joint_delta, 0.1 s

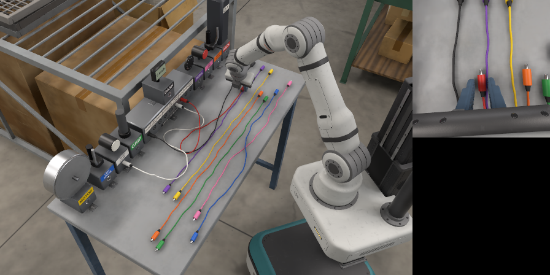R joints 71 34 103 -39 37 95, 171 -570 858, -30 -30 -91, -70 71 0, 22. Torso joints 431. Base. Camera 711 588 1956, -21 -63 -75, -95 31 0

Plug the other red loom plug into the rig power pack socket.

R500500500500500500478 B500500500
